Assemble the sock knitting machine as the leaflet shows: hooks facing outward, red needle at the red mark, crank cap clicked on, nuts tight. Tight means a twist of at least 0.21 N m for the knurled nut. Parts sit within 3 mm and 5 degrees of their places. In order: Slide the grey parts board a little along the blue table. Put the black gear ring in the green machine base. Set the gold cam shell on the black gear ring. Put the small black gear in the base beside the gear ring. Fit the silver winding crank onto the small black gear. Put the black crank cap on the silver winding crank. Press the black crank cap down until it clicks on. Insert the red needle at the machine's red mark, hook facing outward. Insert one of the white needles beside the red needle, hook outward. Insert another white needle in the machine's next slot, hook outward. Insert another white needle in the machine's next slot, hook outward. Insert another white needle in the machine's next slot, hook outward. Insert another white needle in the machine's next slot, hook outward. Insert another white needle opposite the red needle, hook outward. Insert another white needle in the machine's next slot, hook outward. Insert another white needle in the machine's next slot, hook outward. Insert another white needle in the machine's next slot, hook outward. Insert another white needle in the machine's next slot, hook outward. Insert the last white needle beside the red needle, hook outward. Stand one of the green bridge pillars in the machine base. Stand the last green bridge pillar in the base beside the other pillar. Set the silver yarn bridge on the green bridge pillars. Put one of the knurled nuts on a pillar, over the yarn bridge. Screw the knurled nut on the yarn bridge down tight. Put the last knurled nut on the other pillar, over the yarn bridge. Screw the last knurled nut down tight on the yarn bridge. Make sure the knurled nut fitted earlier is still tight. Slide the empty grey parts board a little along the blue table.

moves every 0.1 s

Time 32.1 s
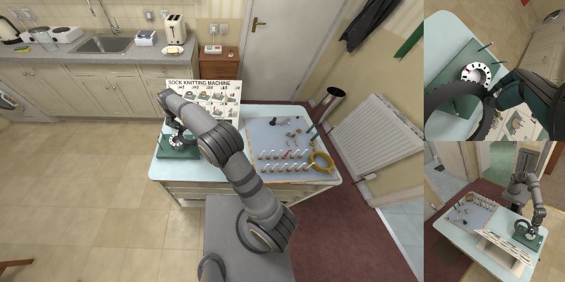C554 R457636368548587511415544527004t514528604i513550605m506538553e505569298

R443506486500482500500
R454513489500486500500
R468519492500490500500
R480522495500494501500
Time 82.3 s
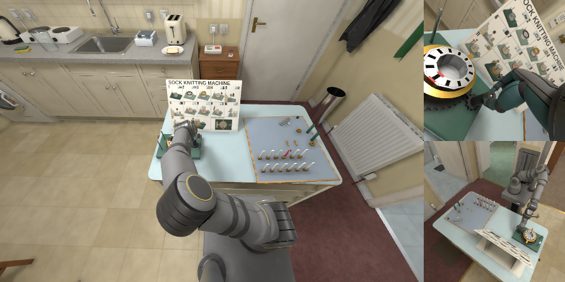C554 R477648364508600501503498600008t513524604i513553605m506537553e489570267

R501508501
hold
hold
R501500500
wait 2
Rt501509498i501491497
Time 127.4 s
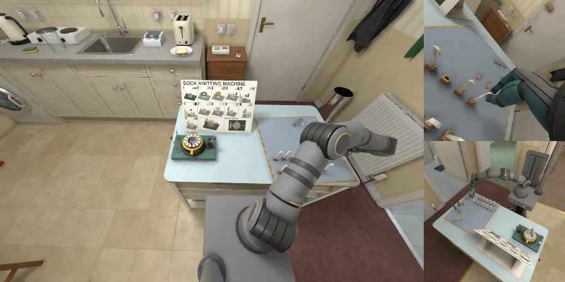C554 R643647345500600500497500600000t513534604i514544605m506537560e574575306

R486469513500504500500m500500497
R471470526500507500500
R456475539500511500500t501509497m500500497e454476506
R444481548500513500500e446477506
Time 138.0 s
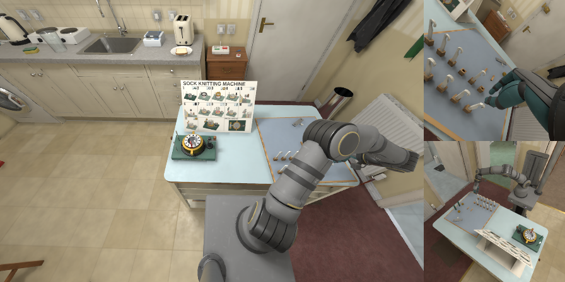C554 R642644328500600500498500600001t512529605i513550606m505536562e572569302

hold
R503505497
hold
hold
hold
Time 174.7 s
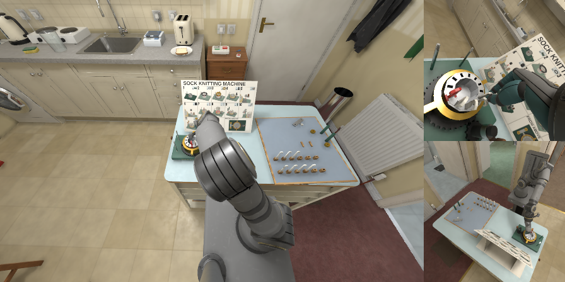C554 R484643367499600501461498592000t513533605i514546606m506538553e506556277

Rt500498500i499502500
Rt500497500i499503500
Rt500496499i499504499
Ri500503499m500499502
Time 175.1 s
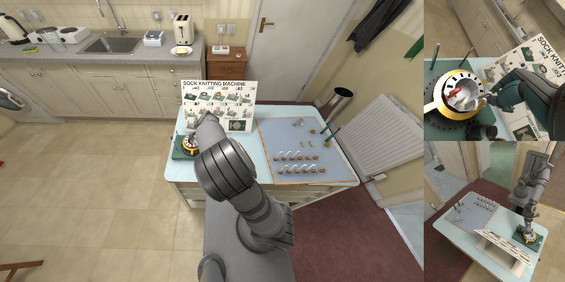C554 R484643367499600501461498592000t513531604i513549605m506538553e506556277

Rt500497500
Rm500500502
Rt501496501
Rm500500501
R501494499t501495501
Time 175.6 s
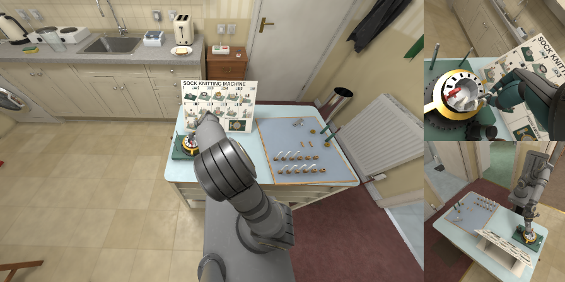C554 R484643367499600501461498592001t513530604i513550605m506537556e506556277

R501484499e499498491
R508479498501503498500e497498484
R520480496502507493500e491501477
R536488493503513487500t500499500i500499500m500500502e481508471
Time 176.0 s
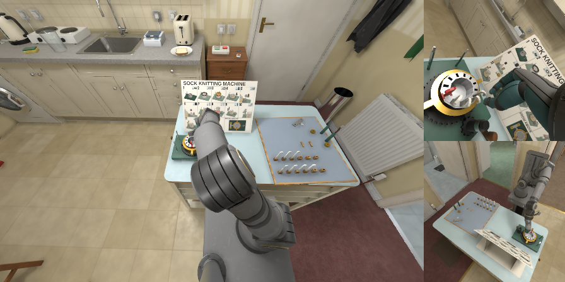C554 R488637366503600502464499593005t514526605i513550605m506537556e505556273

R550496490504518481500t500502500m500501503e468520467
R551504490505519480500
R540510492504515484500t499503499m500500502
R525512496503509490500m500500502
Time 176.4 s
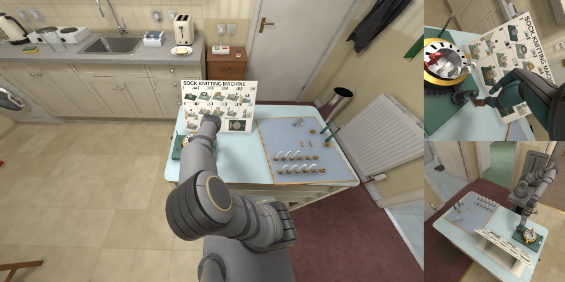C554 R503639363522597504482500598002t513529604i513550605m506537559e496562264

R513510499
R507505500500502498500m500500502
R503502500
hold
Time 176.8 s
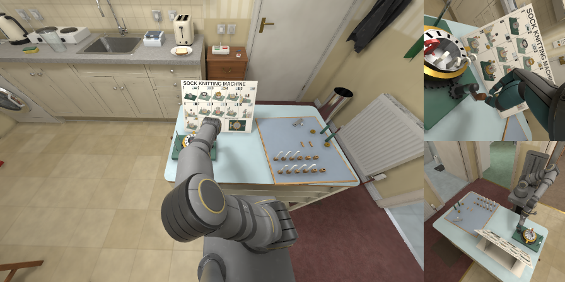C554 R505641363525597504485500599001t513529604i513550605m506537561e493564264

Rm500499501
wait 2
R501505501
R501511501
R501515501
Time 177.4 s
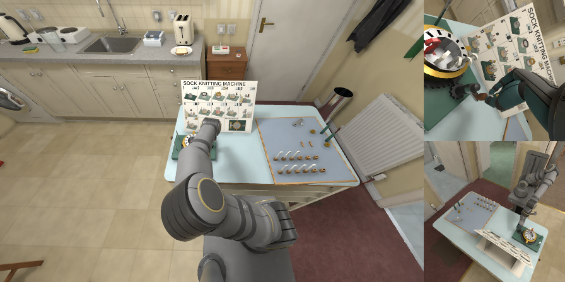C554 R505642363525597504485500599001t513529604i513549605m506536562e493564264

R501515500
R501510500
Rt501502500i500498500
R501504501t502508498i501492497m500500498
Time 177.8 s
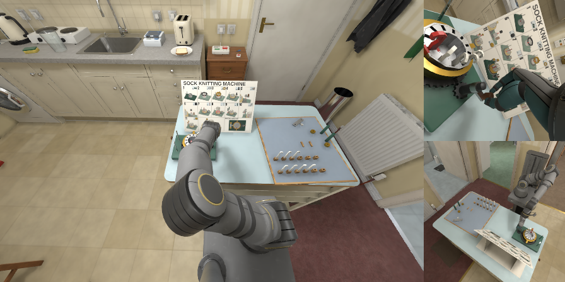C554 R505646363525597504485500599004t512527604i513552606m506536562e493565266

Rt501507498i501493498m500500497
Rt501506499i501495499
Rt501505499i501496499m500500497
Rt501507498i501493498
Rt501508497i501492497m500500497
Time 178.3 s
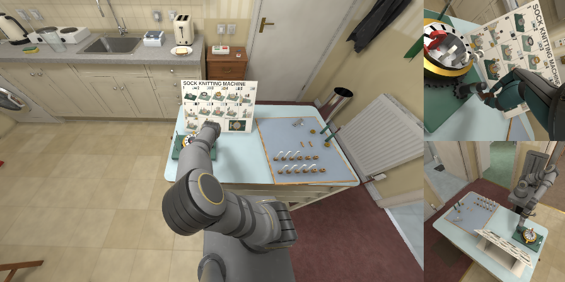C554 R505646363525597504485500599004t513527604i513551605m506537557e493565266

Rt501509497i501491497
Rt501510497i502490497m500500497
Rt501507498i501493498
Rt500505499i500495499m500501499
R501500500500503500500i500495499
R501500499500508499500m500500501
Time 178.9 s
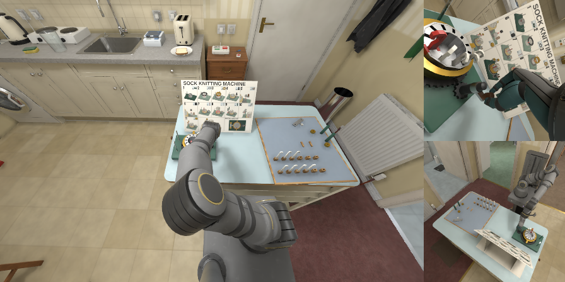C554 R505646363525597504486500599004t512527604i513551606m506537555e493565266

R502500498500512499500t501507498i501493498
R501501498500515500500t501508498i501492497
R502501498500513500500t501509498i502491497m500501499
R501500499500509500500t501510497i502490497m500501498
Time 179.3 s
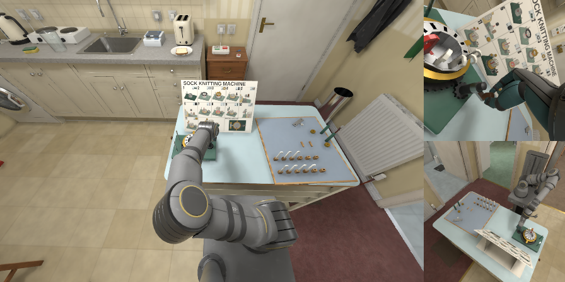C554 R505646362526597500500500600004t512528604i513551605m506537555e486573263

Rt501511497i502489497
hold
Rt501508498i501492498
Rt501505499i500495498
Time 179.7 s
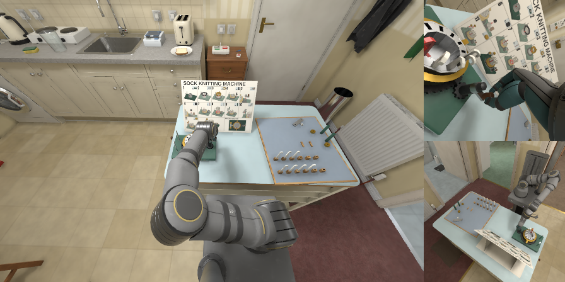C554 R505646362526596499504500600004t512528604i514551606m506538554e485575262

Rt500503499i500496499m500500501
Rt500502500i500498500m500500501
Rt500500499i501500500m500500499
Rt500499500i500501500m500500499
Rt500498500i500502500
Rt500498500i500502500
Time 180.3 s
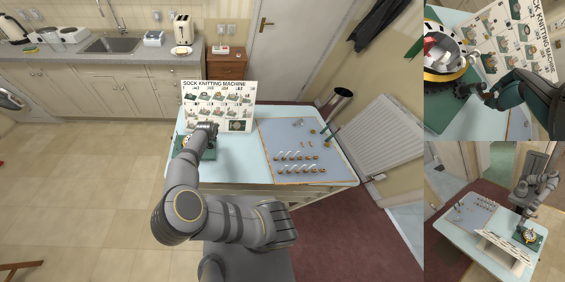C554 R505646362526596499504500600007t512526605i513553606m506538553e485575262

Rt500495500i500505500m500500502
Rm500499505
Rm499500505
Rt501498500m499500505
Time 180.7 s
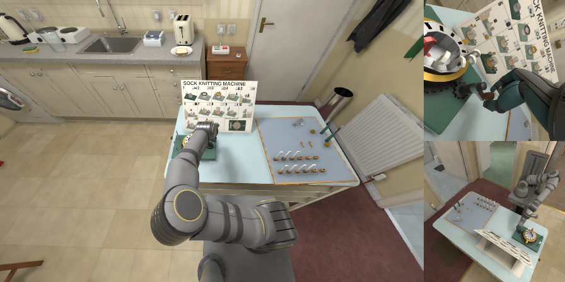C554 R505646362526596499504500600013t512522605i513558606m506537557e485575262

Rm500500504
Ri499500499m500499503
Rm500500502
Rm500500501
R501499500
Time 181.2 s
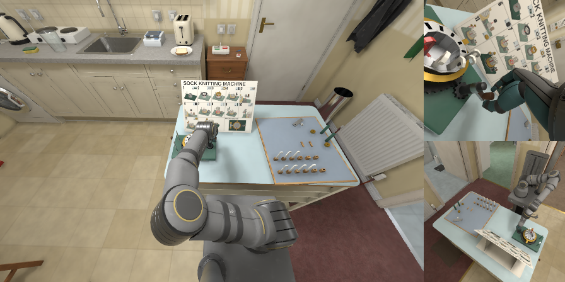C554 R505646362526596499504500600014t513521605i513558605m505537562e485575262

R501493500
R502487500
R501484501
R501484501
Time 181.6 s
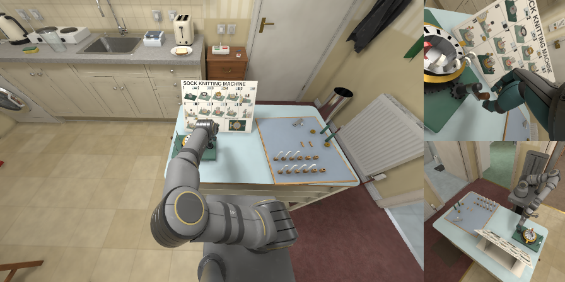C554 R505642362526596499504500600014t513521605i513558605m505537562e485574261

R501489501
R501493500
hold
hold
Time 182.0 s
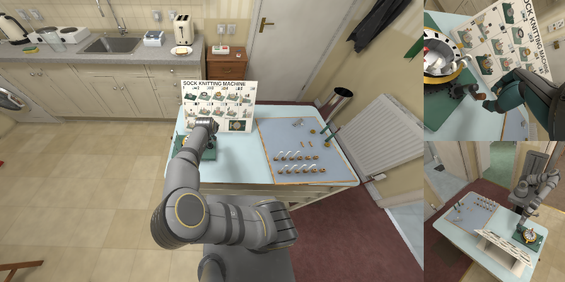C554 R505640362526596499504500600014t513521605i513558605m505537562e486574261

hold
R508500502t500503500i500498500
R515500504500500501500t500505500i500496500
R525500506500500502500t500505500i500496500e509487512
R533500508500499502500t500504500i500496500e514482517
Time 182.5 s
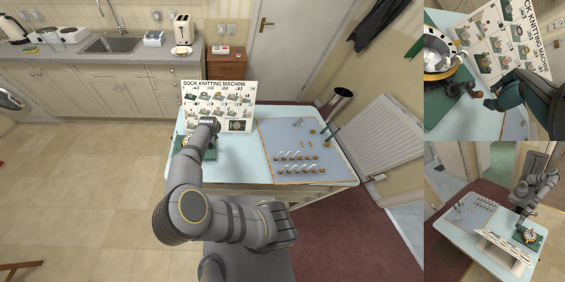C554 R508640362526597499503500600009t513525605i513555605m505537562e487572263

R548500511500499503500t500501500i500499500
R562501513500499504500t500506499i501494499m500500499
R575501514500499504500t499500500i500499500m500500501
R581501512500499504500t500504499i500496499m499500500
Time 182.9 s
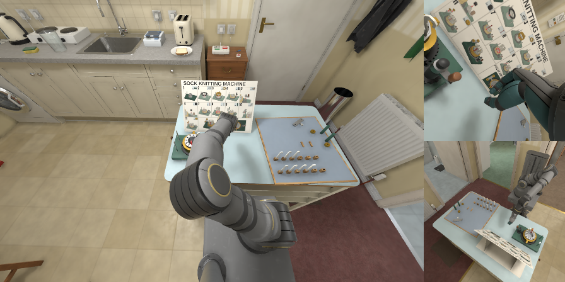C554 R526641366522598499502501600003t513528604i513551605m505537562e499561272

R584500509500499505500t500499500i500500501m500500501e574464535
R585500504500499505500t500503499i500498499m500500499
R585499497501499505500t500498501i500501501m500500501
R585499491501499505500i500501500
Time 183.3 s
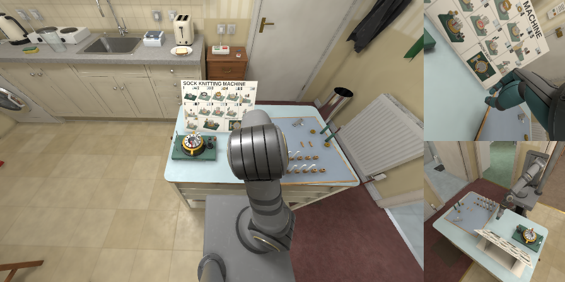C554 R552642368516599499501501600001t513529604i513550605m505537562e522550283

R584499483501499505500e548494509
R582499476500499505500t500499500
R579500468500499504500
R576500462500499504500m500500499
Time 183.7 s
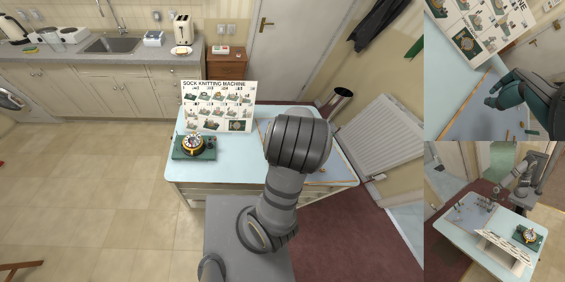C554 R579641361511599499500501600004t513527605i513551605m505537563e537549286

R572501456500499504500
R569501451500499505500
R566501447500499505500e527509517
R563501444500499505500e529512519
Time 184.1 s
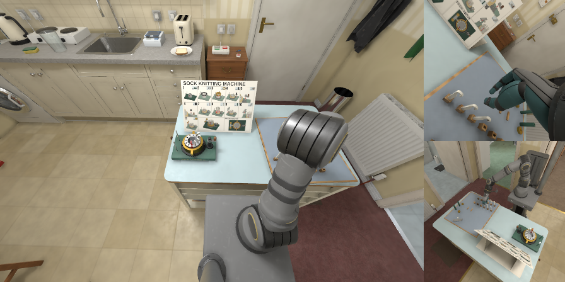C554 R601641346505600500498500600004t513527605i513551605m505537562e545551290

R558502445500499504500
R552504448500499504500
R539510460
R526514474
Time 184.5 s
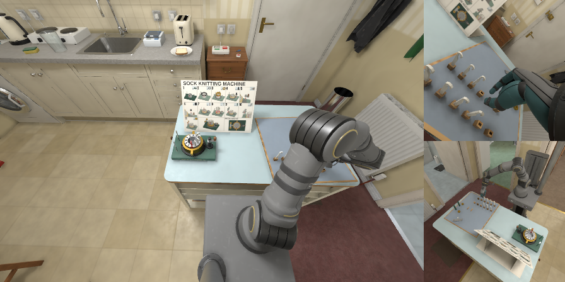C554 R618643329501600500497500600004t513527605i513551605m505537562e556555295

R513512487
R505507495
hold
hold
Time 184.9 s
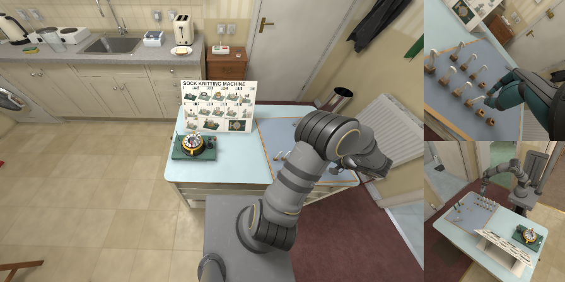C554 R622646325500600500497500600004t513527605i513551605m505537562e559557297

hold
hold
hold
R499500500
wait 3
R500505500
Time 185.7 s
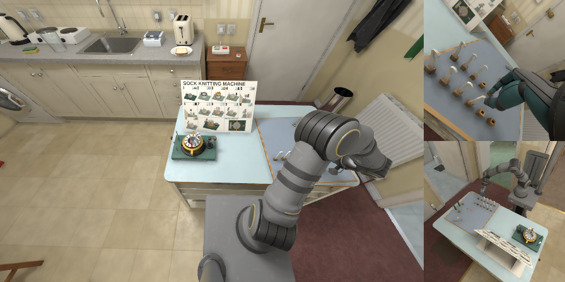C554 R621646325501600500497500600004t513527605i513551605m505537562e559557297

R500511500
R500515500500501501500
R500515500
R500511500
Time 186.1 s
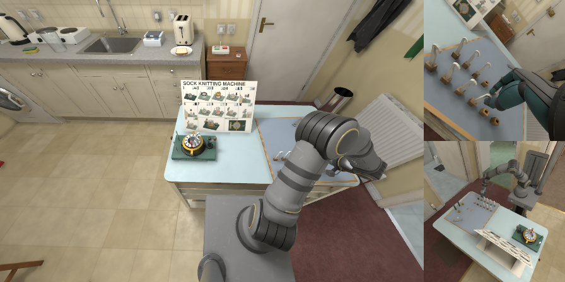C554 R621650325500600500498500600004t513527605i513551605m505537562e561559298

hold
hold
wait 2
Rt500505500i500497500
hold
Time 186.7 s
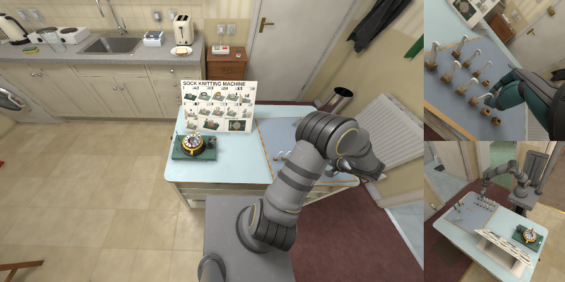C554 R621651325500600500498500600003t513528605i513551605m505537562e561560298

Rt500505500i500496500
Rt500505500i500496500
Rt500505500i501496500
Ri501496500
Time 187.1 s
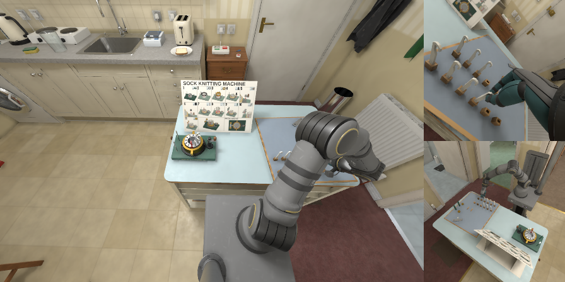C554 R621651325500600500498500600000t513533605i514547606m505537562e561560298

Rt500503499i500497499
Rt501507497i501493497m500500498
R500495500t501508496i501492496m500500497
R500487500t501509497i502492497
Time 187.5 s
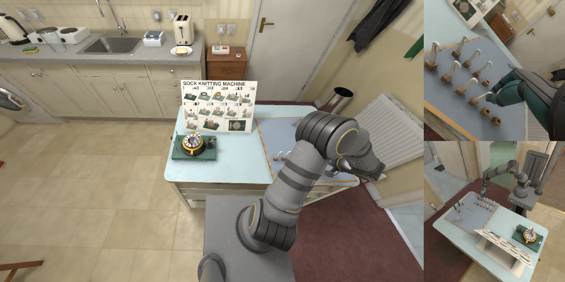C554 R621651325500600500498500600000t513534604i514545605m505537560e561559298

R499476501m500500497
R499468501i501493498
R495459506499499500500m500500497e482485486
R489451514499497500500e477483482
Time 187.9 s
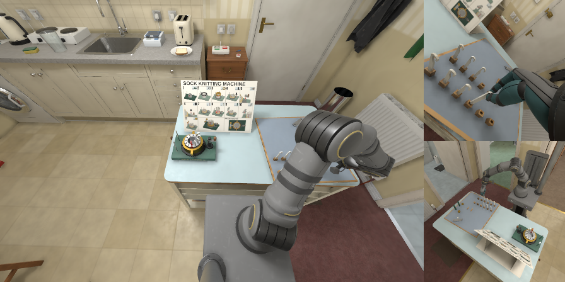C554 R621642326500600500498500600000t513535604i514546605m505537557e558556295

R479452528500495500500e474483481
R467460542500493500500i501492497m500500498e474486483
R457474553500492500500e476491490
R450486560500490500500e478496498
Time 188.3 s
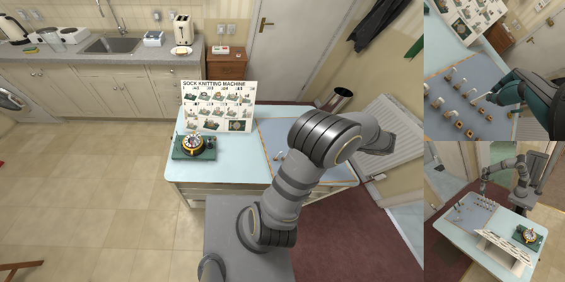C554 R612629337500600500491500600000t513535604i514545605m505537555e549551289

R447494563500490500500m500501498
R444498562500489500500
R442499561500489501500
R440500560501488501500
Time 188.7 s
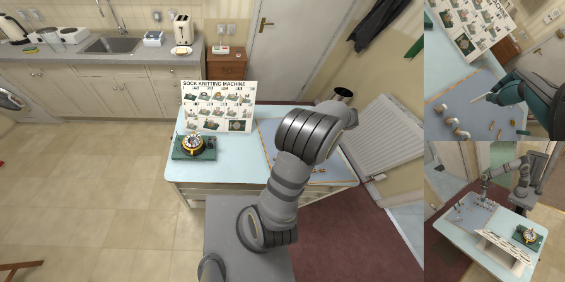C554 R594627357500600499479501598000t513535604i514545605m505538553e543551291

R438500557501488501500
R435500554501488500500e481510516
R432500549501487500500e479510515
R429500545501487500500
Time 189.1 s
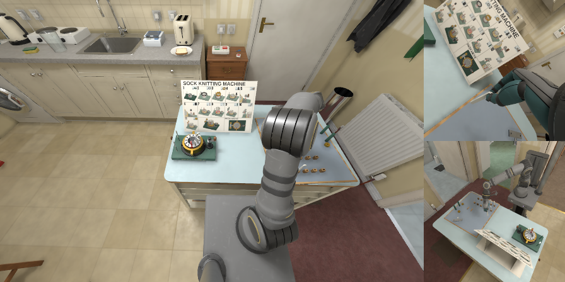C554 R574627375500600499466501594000t513535604i514545605m505538553e537554296

R426500538500486500500
R423500530500486500500
R420499522500485501500
R418499513501485501500e479502497
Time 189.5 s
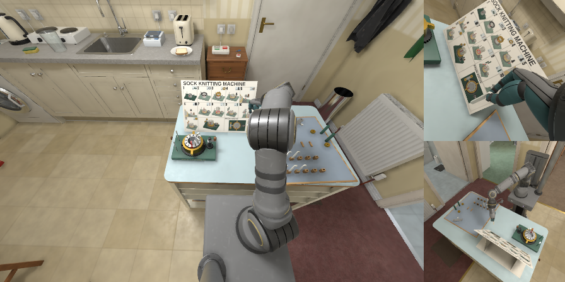C554 R549627386500600499452501588000t513535604i514545605m505538553e531556299

R417499504501485501500e478500492
R417499496501486500500
R418499488500486500500
R419499481500486500500
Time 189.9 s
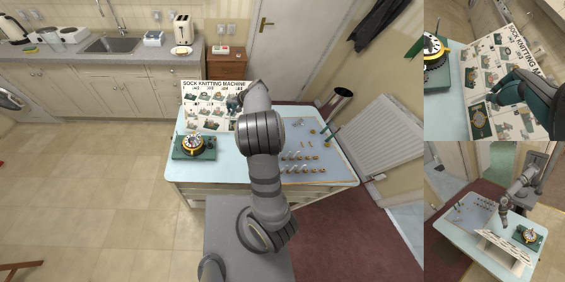C554 R522627387500600500438500579000t513535604i514545605m505538553e524556295

R421500475500486501500
R422499472500486501500
R425500470500487501500e486496481
R429499469499488500500
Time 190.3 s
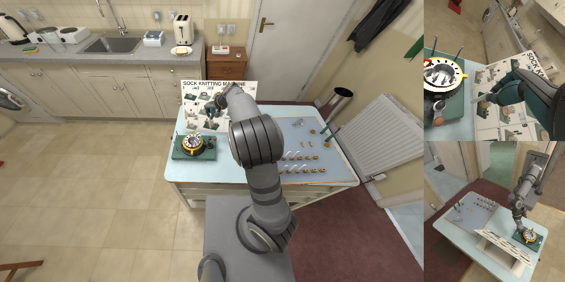C554 R496627378500600500427500568000t513535604i514545605m505538553e520554289

R442504474499490500500
R461510482
R480513490500496501500
R492510496
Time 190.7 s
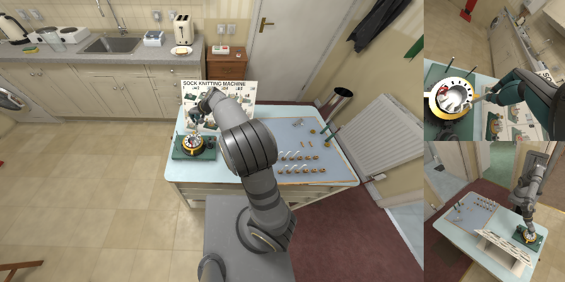C554 R481629371500600499421501561000t513535604i514545605m505538553e516554286

hold
hold
R501500500
hold
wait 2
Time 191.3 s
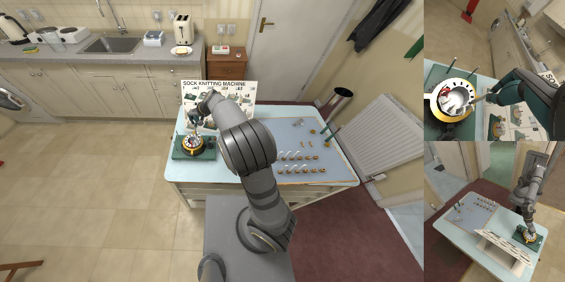C554 R480630371499600500420500560000t513535604i514545605m505538553e516554287

R502499500
hold
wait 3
R501500500500501500500
R501501500500502500500
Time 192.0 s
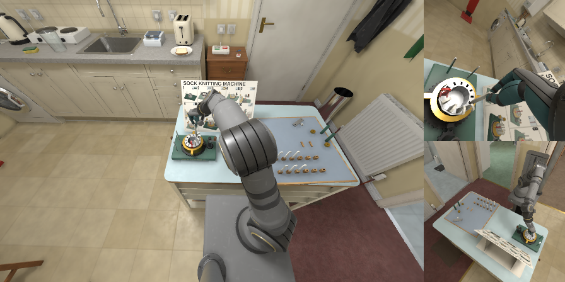C554 R480630371500600500420500561000t513535604i514545605m505538553e516554286

R501503500
R501505500
R501506500
R501505500
